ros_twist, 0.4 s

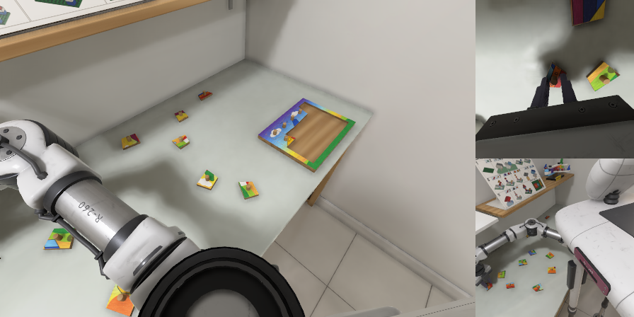R 389 597 26, 0 0 -100, 70 -72 0, 23. Base. Camera 245 -14 507, 62 -11 -77, -18 -98 0

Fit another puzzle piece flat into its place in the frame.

twist: {linear: {x: 0.000, y: 0.000, z: -0.004}, angular: {x: 0.00, y: 0.00, z: 0.00}}
gripper: {position: 0.000}
cmd_vel: {linear: {x: 0.000, y: 0.000}, angular: {z: 0.000}}
